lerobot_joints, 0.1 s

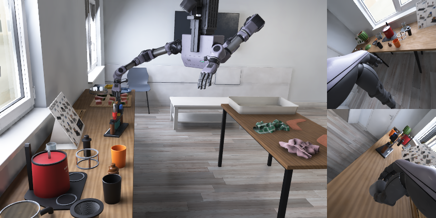R joints -21 73 83 113 -48 -69, 358 -585 118, 0 -1 -100, 74 67 -1, 34, tips 15 21 124, 22 69 125, 5 70 125, -12 43 56, -28 40 51. L joints -25 133 126 52 -26 88, 517 347 406, 0 0 -100, -100 0 0, 96, tips 15 12 123, 26 -105 124, 5 -106 125, -16 -106 122, -40 -102 103. Torso joints 774. Base. Camera 1999 1195 743, -76 -59 -28, -62 78 3
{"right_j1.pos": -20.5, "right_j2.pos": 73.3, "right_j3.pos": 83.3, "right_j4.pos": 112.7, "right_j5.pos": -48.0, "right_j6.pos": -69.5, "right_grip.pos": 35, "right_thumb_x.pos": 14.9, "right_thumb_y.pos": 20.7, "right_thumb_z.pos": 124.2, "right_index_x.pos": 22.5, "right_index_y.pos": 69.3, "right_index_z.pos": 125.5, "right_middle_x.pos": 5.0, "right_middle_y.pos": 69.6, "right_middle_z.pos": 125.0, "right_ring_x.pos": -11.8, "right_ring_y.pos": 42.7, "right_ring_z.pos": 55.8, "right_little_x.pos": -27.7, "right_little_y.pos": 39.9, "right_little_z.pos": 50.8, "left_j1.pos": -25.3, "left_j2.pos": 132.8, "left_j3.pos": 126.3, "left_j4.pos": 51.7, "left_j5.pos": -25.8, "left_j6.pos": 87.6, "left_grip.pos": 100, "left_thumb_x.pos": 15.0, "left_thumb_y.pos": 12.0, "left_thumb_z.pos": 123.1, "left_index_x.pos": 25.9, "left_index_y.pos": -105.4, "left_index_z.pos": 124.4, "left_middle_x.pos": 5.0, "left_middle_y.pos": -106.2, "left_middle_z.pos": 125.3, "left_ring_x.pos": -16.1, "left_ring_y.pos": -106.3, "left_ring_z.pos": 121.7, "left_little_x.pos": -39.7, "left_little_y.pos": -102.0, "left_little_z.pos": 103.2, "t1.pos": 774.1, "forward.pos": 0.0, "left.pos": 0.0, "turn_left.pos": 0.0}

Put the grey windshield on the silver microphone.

{"right_j1.pos": -16.7, "right_j2.pos": 72.3, "right_j3.pos": 91.2, "right_j4.pos": 102.5, "right_j5.pos": -48.2, "right_j6.pos": -55.4, "right_grip.pos": 20, "right_thumb_x.pos": 16.0, "right_thumb_y.pos": 34.0, "right_thumb_z.pos": 121.6, "right_index_x.pos": 21.5, "right_index_y.pos": 61.9, "right_index_z.pos": 123.9, "right_middle_x.pos": 5.0, "right_middle_y.pos": 64.0, "right_middle_z.pos": 123.1, "right_ring_x.pos": -11.6, "right_ring_y.pos": 42.6, "right_ring_z.pos": 56.0, "right_little_x.pos": -27.3, "right_little_y.pos": 39.1, "right_little_z.pos": 51.5, "left_j1.pos": -25.3, "left_j2.pos": 132.8, "left_j3.pos": 126.3, "left_j4.pos": 51.7, "left_j5.pos": -25.7, "left_j6.pos": 87.5, "left_grip.pos": 100, "left_thumb_x.pos": 15.0, "left_thumb_y.pos": 12.0, "left_thumb_z.pos": 123.1, "left_index_x.pos": 25.9, "left_index_y.pos": -105.4, "left_index_z.pos": 124.4, "left_middle_x.pos": 5.0, "left_middle_y.pos": -106.2, "left_middle_z.pos": 125.3, "left_ring_x.pos": -16.1, "left_ring_y.pos": -106.3, "left_ring_z.pos": 121.7, "left_little_x.pos": -39.7, "left_little_y.pos": -102.0, "left_little_z.pos": 103.2, "t1.pos": 774.0, "forward.pos": 0.1, "left.pos": 0.1, "turn_left.pos": 0.0}
